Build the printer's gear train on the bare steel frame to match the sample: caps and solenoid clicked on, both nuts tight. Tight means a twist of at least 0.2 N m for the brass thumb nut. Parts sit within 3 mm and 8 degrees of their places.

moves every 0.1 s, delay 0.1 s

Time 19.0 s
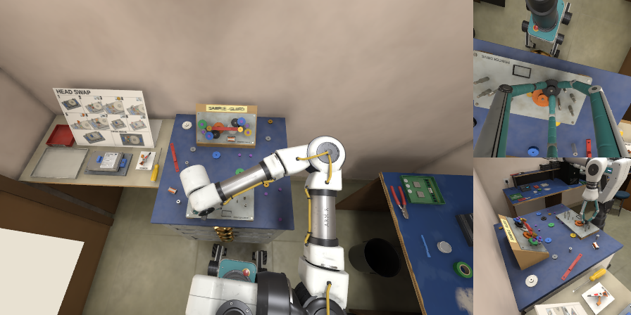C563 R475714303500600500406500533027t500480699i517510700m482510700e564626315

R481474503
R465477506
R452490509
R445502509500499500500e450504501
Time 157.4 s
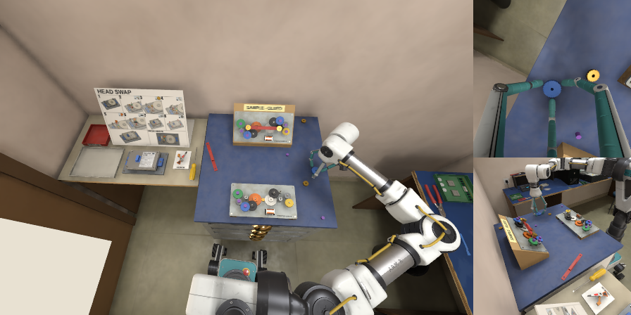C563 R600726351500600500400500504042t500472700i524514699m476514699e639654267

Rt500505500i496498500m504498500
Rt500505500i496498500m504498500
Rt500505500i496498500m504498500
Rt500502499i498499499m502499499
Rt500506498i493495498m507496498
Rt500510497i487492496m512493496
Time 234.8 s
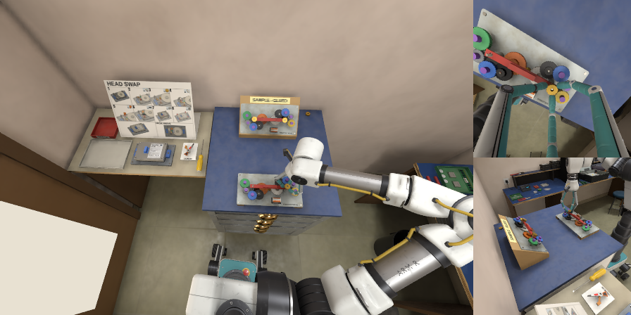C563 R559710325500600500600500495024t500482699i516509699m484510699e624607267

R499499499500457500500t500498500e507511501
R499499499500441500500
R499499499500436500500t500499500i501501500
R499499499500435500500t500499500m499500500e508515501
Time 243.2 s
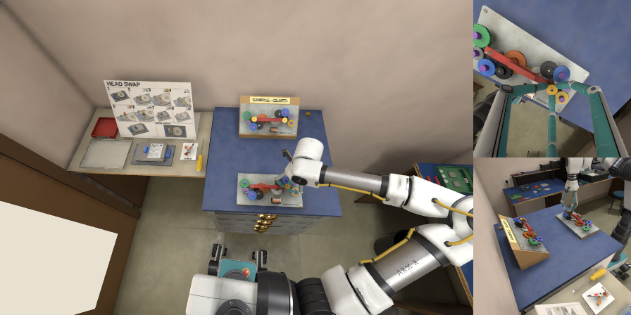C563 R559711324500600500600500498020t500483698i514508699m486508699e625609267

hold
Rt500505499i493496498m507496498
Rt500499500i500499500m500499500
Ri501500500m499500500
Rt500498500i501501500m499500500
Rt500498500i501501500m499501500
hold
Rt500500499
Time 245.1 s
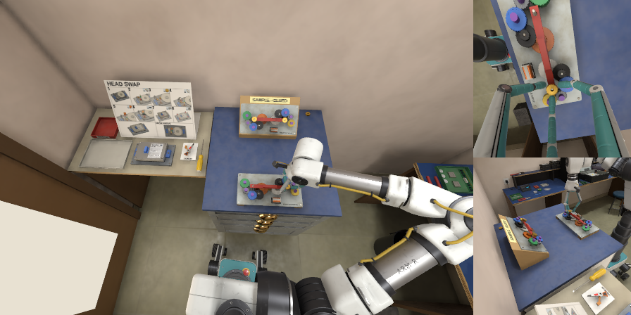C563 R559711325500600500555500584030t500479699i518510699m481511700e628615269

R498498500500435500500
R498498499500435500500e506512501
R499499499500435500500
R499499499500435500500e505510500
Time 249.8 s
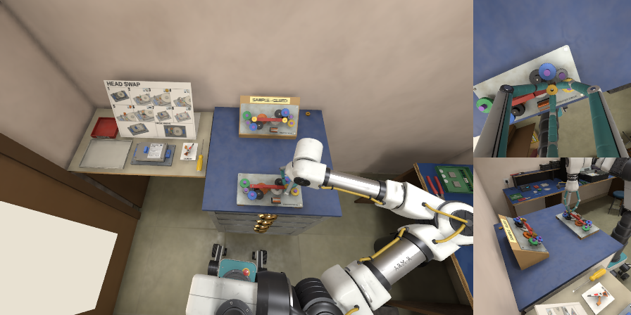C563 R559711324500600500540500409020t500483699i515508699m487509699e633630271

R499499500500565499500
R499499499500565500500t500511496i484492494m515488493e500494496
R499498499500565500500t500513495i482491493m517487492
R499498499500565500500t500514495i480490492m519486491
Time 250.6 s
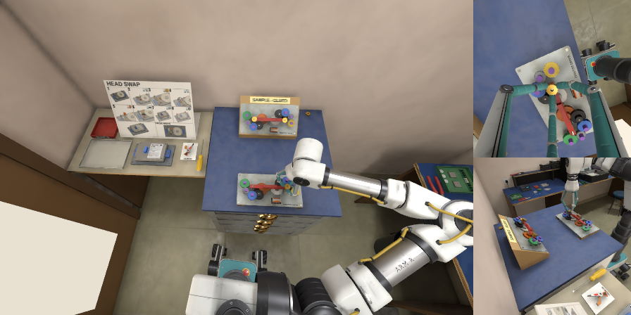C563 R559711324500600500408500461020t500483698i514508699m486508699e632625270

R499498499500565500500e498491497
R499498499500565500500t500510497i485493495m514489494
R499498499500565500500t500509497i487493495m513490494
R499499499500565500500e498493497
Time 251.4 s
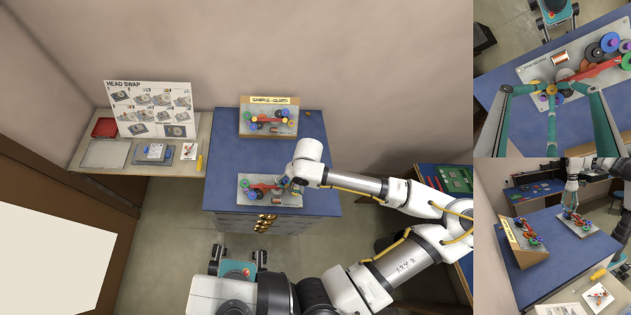C563 R559711324500600500463500593020t500483698i514508699m486508699e629618269

R499498499500565500500t500509497i486494495m513490495e497491497
R499498499500565500500
R499498499500565499500t500511497i484493494m515489494
R499498499500565500500t500510497i486494495m513490494e496490497
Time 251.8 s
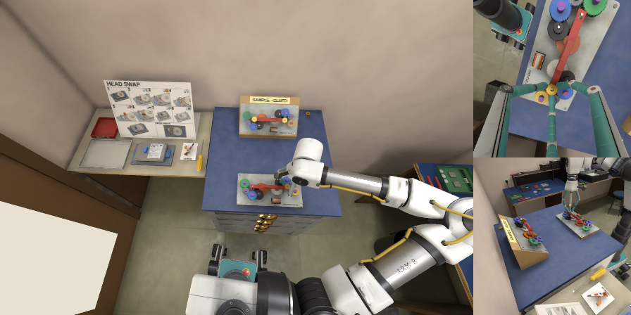C563 R559711324500600500540500592020t500483698i514508699m486508699e628615268

R499498499500565500500
R498498499500565500500t500511497i486493495m514489494
R498498499500565500500t500512496i483492493m516488493e495488496
R498498499500553500500t500514496i481491493m518487493
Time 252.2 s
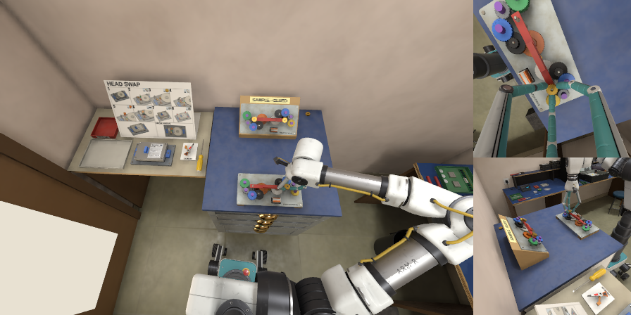C563 R559711325500600500593500536020t500483698i514508699m486508699e626611268

R498498499500532500500i480490492m519486492
Rt500509498i487494496m513490495
Ri487493495
Rt500509497
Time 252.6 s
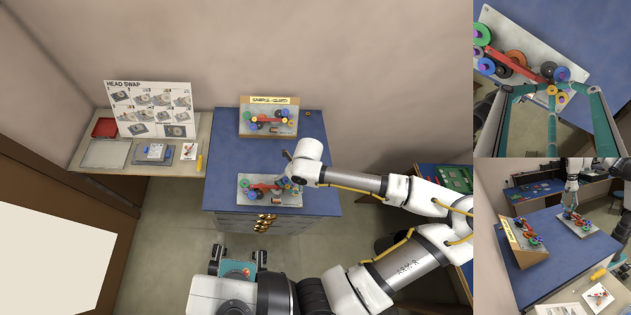C563 R559711324500600500600500498020t500483699i514508699m486508699e624609268

hold
Rt500505499i493497498m507495498
Rt500500501i500500501m501500500
Rt500499500i501500500m499500500
Rt500498500i501501500m499500500
Rt500498499i501501499m498500499
Rt500498500i501501500
hold
Ri501501500m498501500
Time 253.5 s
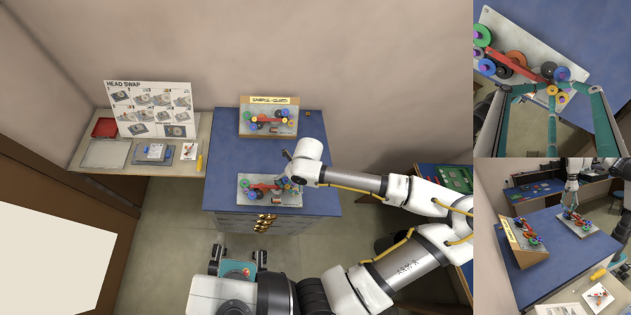C563 R559711324500600500600500499027t500480699i517510699m482510699e625609268

Rt500499500i501501500
Ri502501500
R499499499500489499500t500499500
R499499499501468500500
R499499499501449500500e508513500
R499499499500438500500
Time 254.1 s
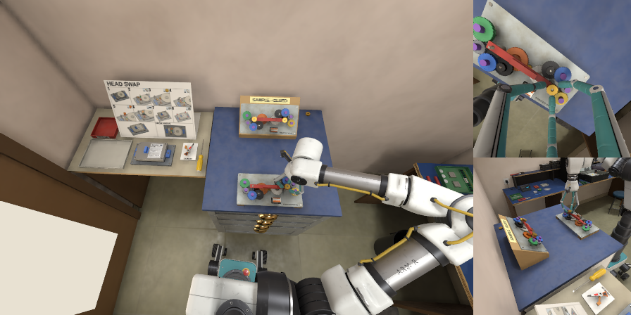C563 R559711324500600500598500520030t500479699i519511699m481511699e626611268

R499499499500435500500
R499499499500435500500e507514501
R499499499500435500500
R499498499500435500500e506511500
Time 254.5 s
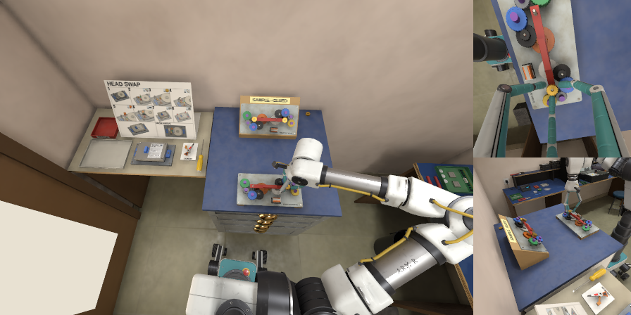C563 R559711324500600500555500584030t500479699i519511699m481511699e628615269

R498499499500435500500
R499499500500435500500e505511500
R499499499500435500500
R499499499500435500500
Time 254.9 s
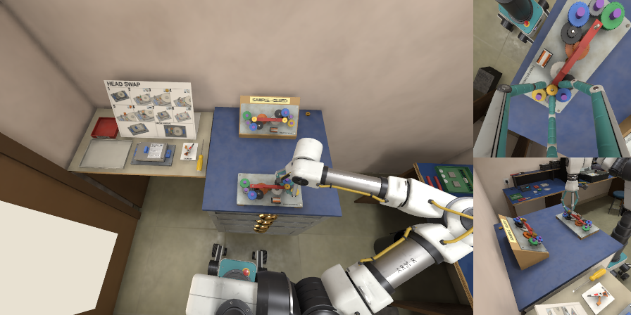C563 R559711324500600500479500598030t500479699i519511699m481511699e629619269

R499498499500435500500e505511500
R499499499500435500500
R498499500500435500500e504508500
R498499499500435500500
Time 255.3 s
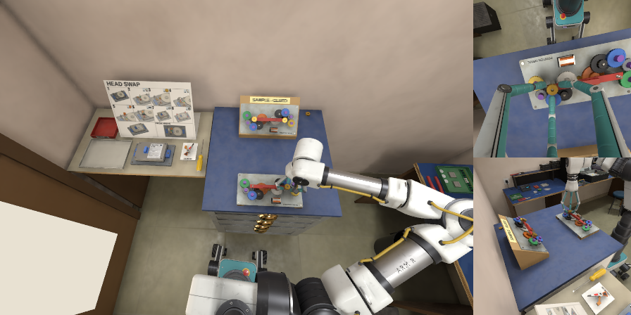C563 R559710324500600500415500553030t500479699i519511699m481511699e631622270

R499499499500435500500e505509499
R499499499500435500500
R499499499501435500500e504509499
R499499500501435500500
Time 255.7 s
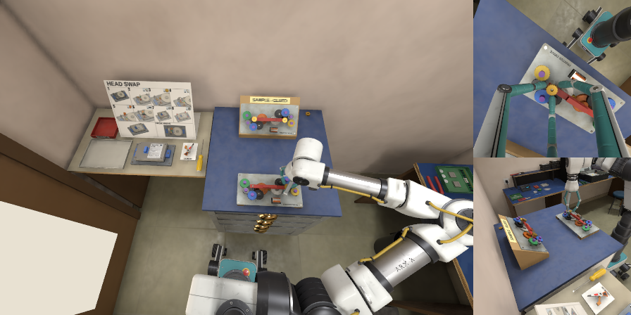C563 R559711324500600500403500477030t500479699i519511699m481511699e632625271

R499499499500435500500
R499499499500435500500e503509500
R499499499500435500500
R499499499500435500500e503507499
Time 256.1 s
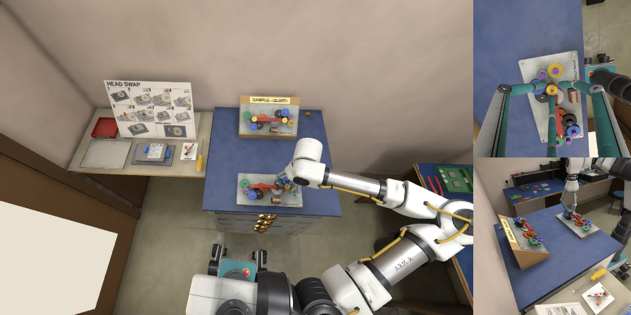C563 R559711324500600500449500414030t500479699i519511699m481511699e632628271

R499499499500435500500
R498499499500435500500e503506499
R498499499501435500500
R499498499501435500500
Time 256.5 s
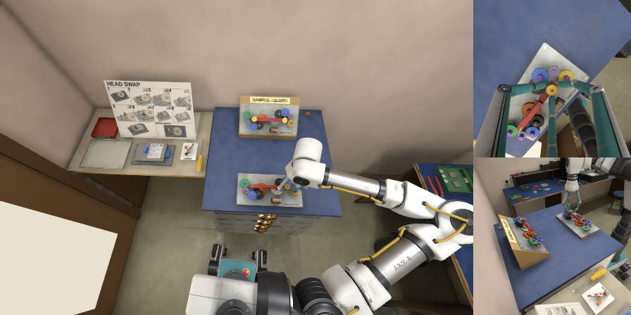C563 R559711324500600499525499403030t500479699i519511699m481511699e633630271

R499499499500447500500e503508499
R499499499500468500500
hold
hold
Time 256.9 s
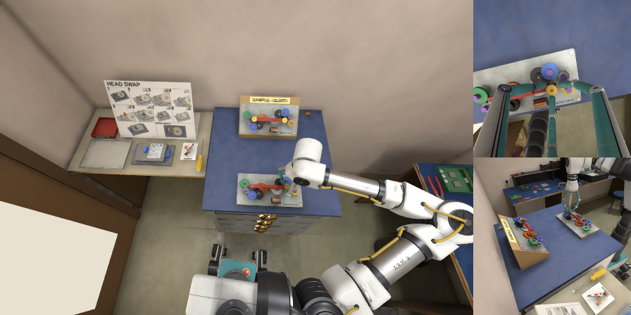C563 R559711324500600500573500432030t500479699i519511699m481511699e633632271

hold
hold
Rt500504500i496498500m504498500
hold
Ri496498500
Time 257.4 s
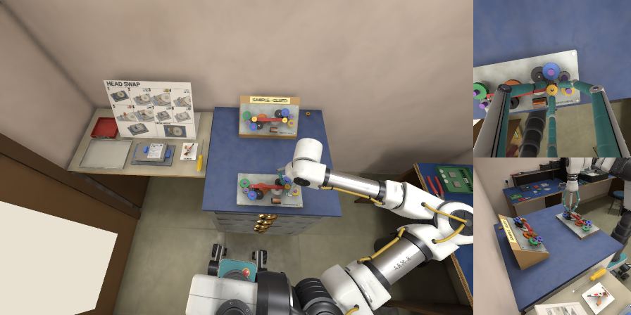C563 R559711324500600500574500433026t500481699i517510699m483510699e633632271

Rt500499500i496498500m503498500
Rt500505499i493496498m507496498
Rt500511496i486491494m514492494
Rt500516494i480488491m520489491
Rt500515495
Rm519489492
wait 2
Ri480489492
R499499499500512500500
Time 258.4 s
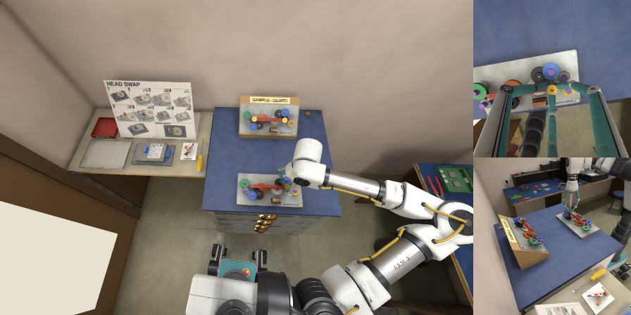C563 R559711324500600500574500433019t500484698i514508699m486508699e633632271

R499499499500533500500e501498497
R499499499500552500500
R499499499500562500500e500495497
R499499499500564500500
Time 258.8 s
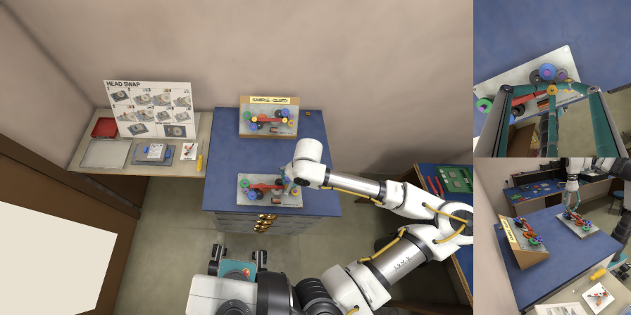C563 R559711324500600500540500409019t500484698i514508699m487508699e633630271

R499498499500565500500e499493497
R499499499500565499500i480490492
R499499499500565499500
R499499499500565500500e499494497
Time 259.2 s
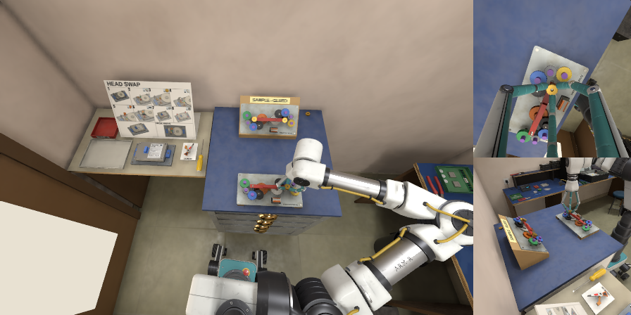C563 R559711324500600500463500407019t500484698i514508699m487508699e632628271

R499498499500565500500
R499498499500565500500
R499499499500566500500e499493497
R499498499500566500500
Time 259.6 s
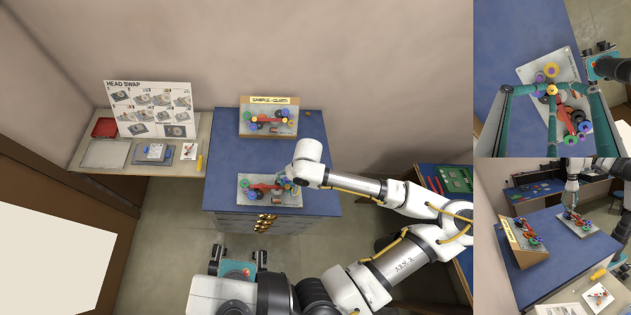C563 R559711324500600500408500461019t500484698i514508699m487508699e632625270

R499498499500565500500
R499499499500565500500e499494497
R499498499500565500500
R499498499500565500500i479491492e498492497
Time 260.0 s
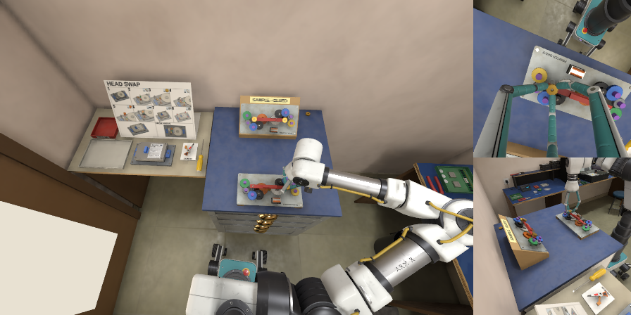C563 R559711324500600500408500539019t500484698i514508699m487508699e631622270

R499498499500565500500
R499498499500565500500e497491497
R498498499500565500500
R498498499500565500500e496489497
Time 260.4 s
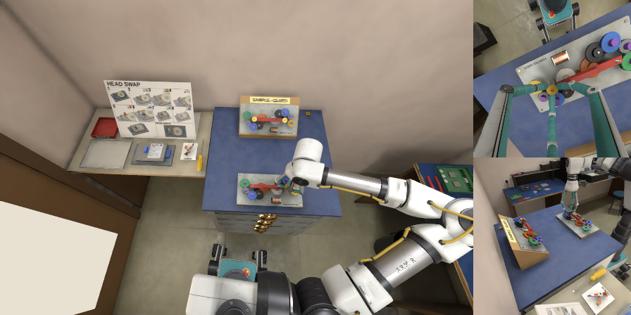C563 R559711324500600500463500593019t500484698i513509699m486508699e629619269

R498498499500565500500
R499498499500565500500
R499498499500565500500e497492497
R499498500500566500500t500508498i487493495m513492495
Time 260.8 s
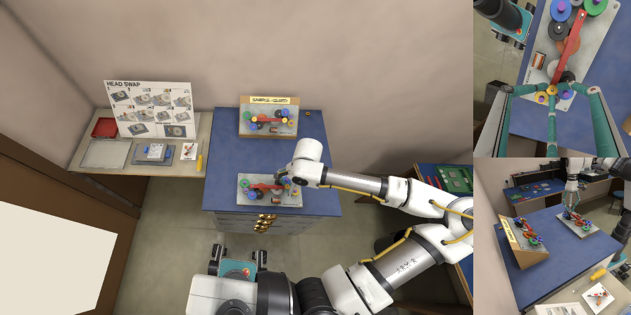C563 R559711324500600500540500592019t500484698i513509699m486508699e628616269

R499498499500566499500e495488497
R499498499500565499500t500509497i486492494m514492494
R498498499500565500500t500512496i483492493m516491494e494488497
R498498499500553500500i482491493m517490493
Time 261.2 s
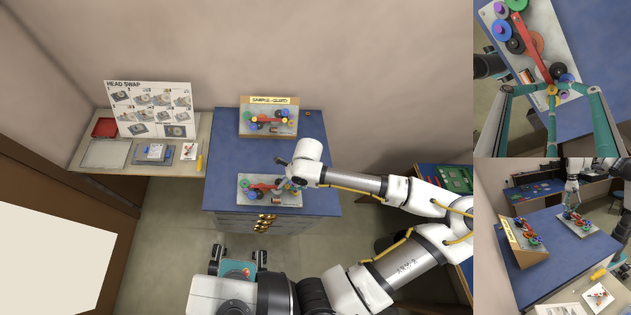C563 R559711324500600500594500535020t500484698i514509699m486508699e626611268

R499498499500532500500
hold
hold
hold
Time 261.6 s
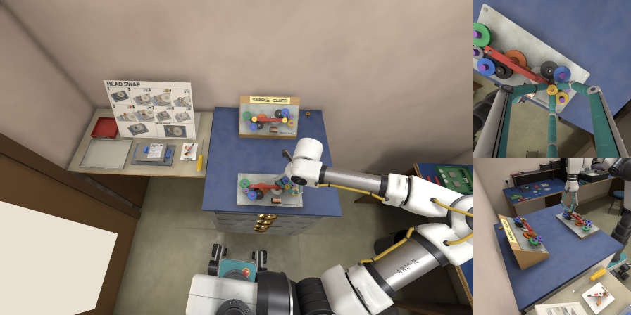C563 R559711324500600500600500498019t500484698i514509699m486508699e625609268

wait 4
R499497499
hold
hold
Rt500506498i491496497m509495497
R499498499t500501500i500500501m501500500
Rt500499500i501500500m499500500
Rt500498500i501501500m499501500
Ri501501499m498501499
Rt500499500
hold
hold
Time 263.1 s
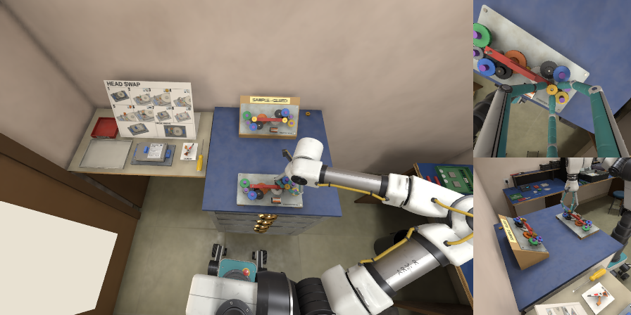C563 R559711324500600500600500498026t500481699i517510699m483510698e625609268

Rt500499500i502501500m499501501
Rt500498500m498501501
R498499499501489500500t500498501
R498499499501468500500i501500501
R499499499500448500500e507511500
R499499500500438500500
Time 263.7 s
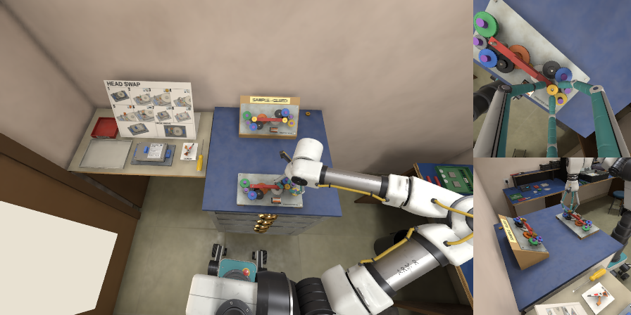C563 R559711324500600500596500529030t500479700i519511700m482511699e626611268

R499499500500436500500
R499499499500435500500e507514501
R499499499500435500500
R499499499500435500500
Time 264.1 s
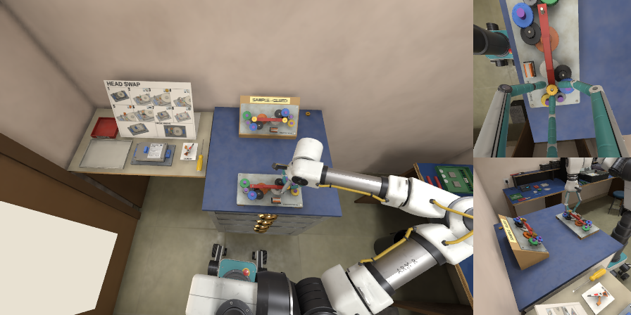C563 R559711324500600500547500588030t500479700i519511700m482511699e628615269

R498499499500435500500e507512500
R499499499500435500500
R499499499500435500500e505510500
R499499499500435500500
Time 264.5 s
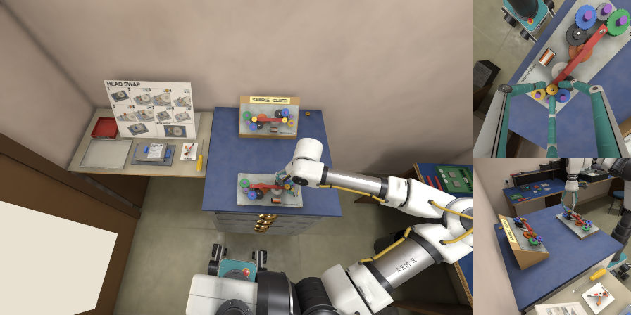C563 R559711325500600500470500595030t500479700i519511700m482511699e630619269

R499499499500435500500e505511500
R499499499500435500500
R498498499500435500500e504509500
R499499499500435500500
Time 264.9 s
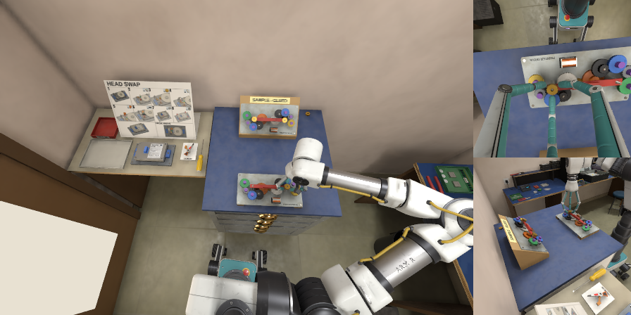C563 R559711324500600500411500545030t500479700i519511700m482511699e631623270

R499499500501435500500e504509499
R499499499500435500500
R498498499500435500500e504507499
R498499499500435500500
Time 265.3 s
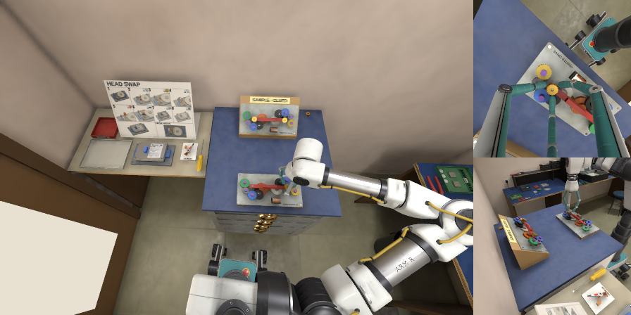C563 R559711324500600500405500468030t500479700i519511700m482511699e632626270

R499499499500435500500e504509499
R499499499501435500500
R499499499500435500500e504509499
R499499499500435500500
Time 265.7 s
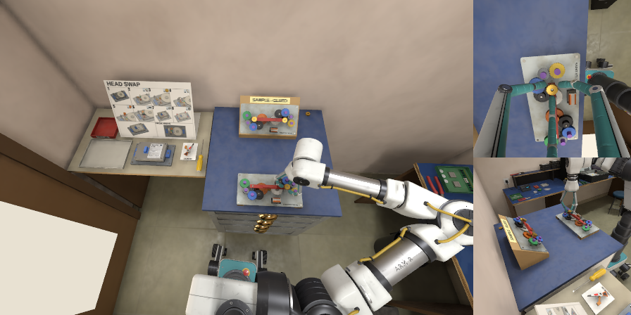C563 R559711324500600500457500410030t500479700i519511700m482511699e632628271

R499499499500435500500e503507499
R498499499500435500500
R499499499501435500500e503506498
R499498499501435500500
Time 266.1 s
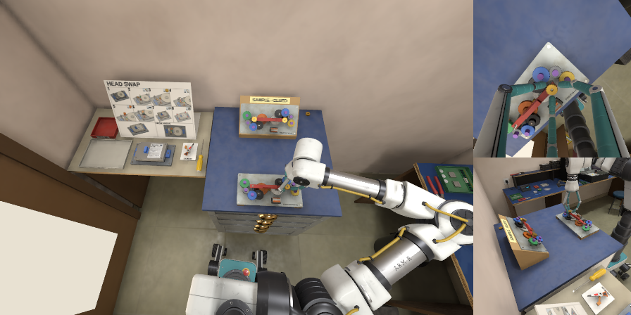C563 R559711324500600500534500406030t500479700i519511700m482511699e633631271

R499499499500446500500
R499499499500467500500
hold
hold
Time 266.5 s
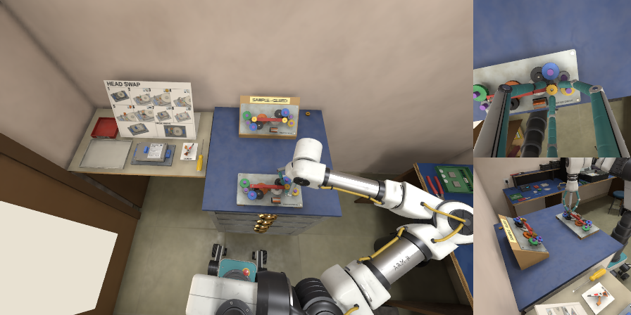C563 R559711324500600500574500433030t500479700i519511700m482511699e633632271

hold
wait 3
R498500499
hold
hold
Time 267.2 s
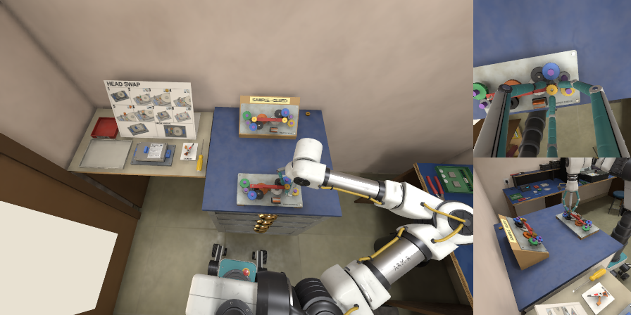C563 R559711325500600500574500433030t500479700i519511700m482511699e633632272

hold
Rt500503500i497498500m502499501
Rt500505500i495497500m504498501
Rt500505500i495497500m504497500
Rt500501499i498499499m502499499
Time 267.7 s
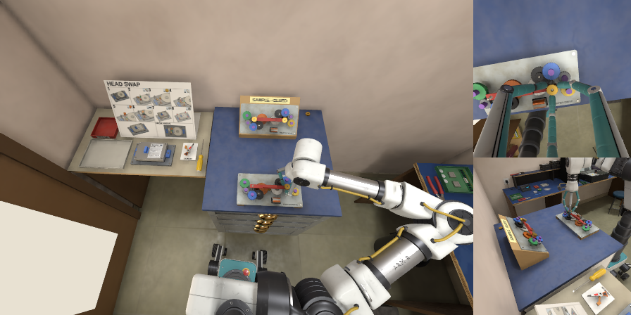C563 R559711324500600500574500433022t500482699i515509700m485509699e633632272

R499499499t500505498i492495497m507496497
Rt500510496i487492494m512493495
Rt500512496i484491494m515491494
Ri486492494m513492495
Ri486492495
hold
R499498499500504500500t500510497
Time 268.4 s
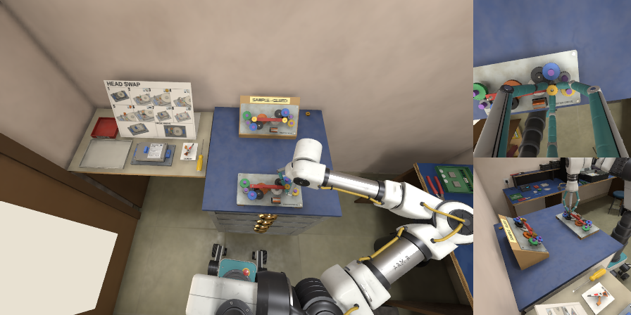C563 R559711324500600500574500433020t500483698i514508699m486509699e633633272

R499498499500522500500e501498497
R499498499500542500500
R499498499500557500500e499493497
R499498499500562500500
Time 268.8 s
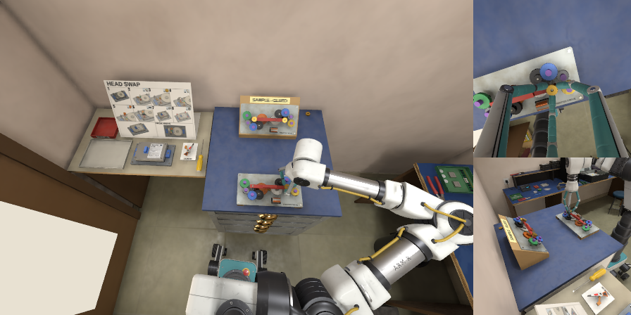C563 R559711324500600500550500413020t500483699i514508699m486509699e633631271

R499498499500563499500
R498498499500564499500e500495498
R498498499500564500500
R498498499500564500500e500493496
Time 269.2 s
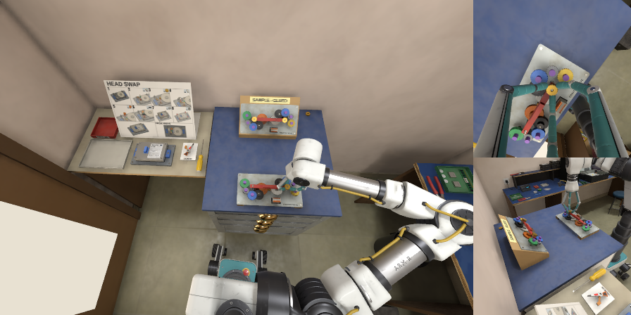C563 R559711324500600500475500403020t500483699i515508699m486509699e632629271

R499498499500563500500t500512497i483493494m514489495
R499498499500563500500t500510497i484495495m511490496e498492497
R499498499500564500500
R499498499500564500500i485493494
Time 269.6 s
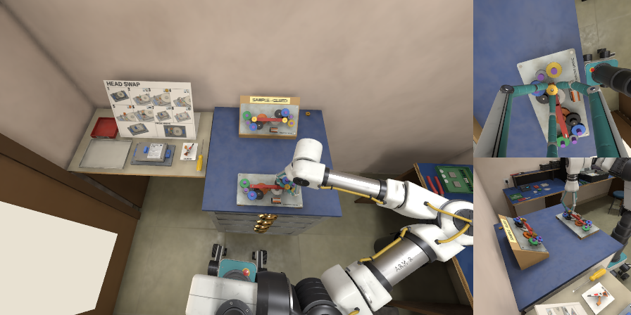C563 R559711324500600500415500448020t500484699i514508699m486509699e632626270

R499498499500564500500e498494498
R499498499500564500500
R499498499500564500500
R499498499500564500500e498494498
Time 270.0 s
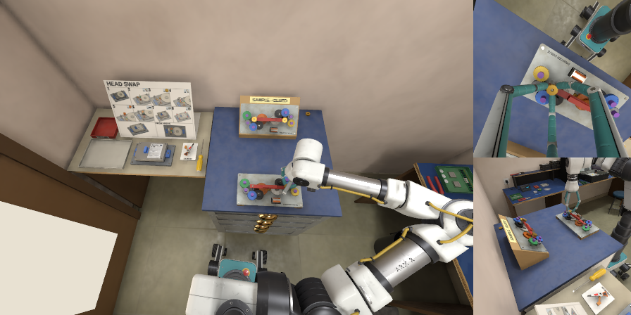C563 R559711324500600500403500524020t500484699i514508699m485508699e631624270

R499498499500563500500t500511496i484492494m514490494
R499498499500563500500t500510497i485493495m513491495e496491498
R499498499500563500500
R499498499500564500500e497490497
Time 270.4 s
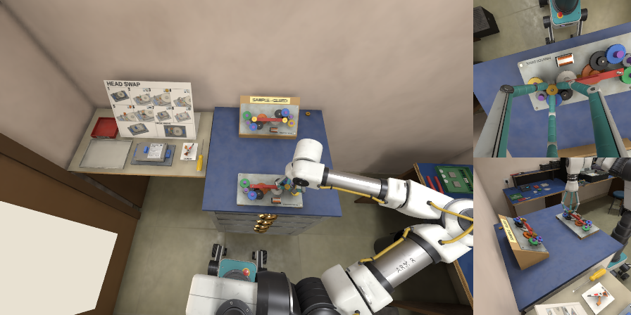C563 R559711324500600500447500585020t500484699i514508699m486509699e630620269

R499498499500564500500
R499498499500564500500
R499498499500564500500e497491497
R499498499500564500500
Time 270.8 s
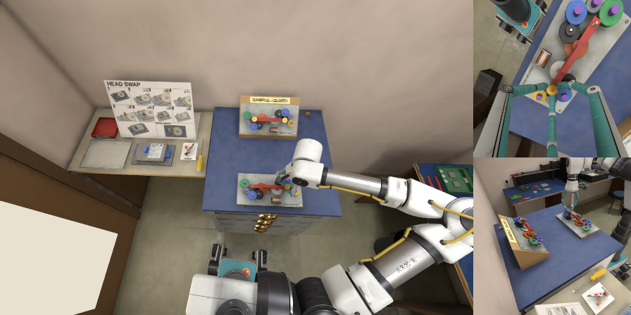C563 R559712324500600500522500598020t500484699i515508699m486509699e629617269

R498498499500564500500
R499498499500564500500e496490497
R499498499500563500500t500511496i482492493m514489494
R499498499500560500500t500510497i484493494m512490495
